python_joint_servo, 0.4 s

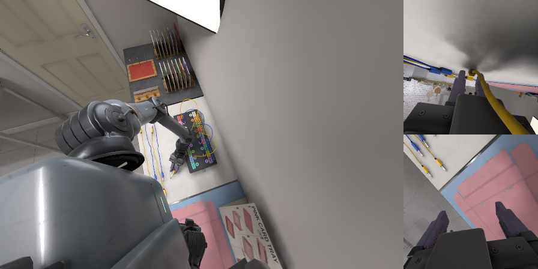R joints -48 14 -32 132 -20 -90 -1, 39 -54 228, -22 17 -96, 78 -57 -28, 94. L joints 19 41 -86 63 -59 17 137, 64 244 25, -61 -50 -62, 64 -77 -1, 23. Torso joints 705. Head 64 68. Camera 185 51 993, 16 34 -93, 90 -44 0
right.servo_j([-0.840, 0.244, -0.565, 2.304, -0.354, -1.570, -0.017])
right.gripper.move(0.094)
left.servo_j([0.331, 0.711, -1.498, 1.094, -1.027, 0.297, 2.390])
left.gripper.move(0.023)
torso.move(0.705)
head.move(1.117, 1.187)

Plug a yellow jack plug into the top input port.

right.servo_j([-0.841, 0.244, -0.563, 2.305, -0.354, -1.570, -0.019])
left.servo_j([0.327, 0.687, -1.504, 1.057, -1.019, 0.303, 2.377])
left.gripper.move(0.000)
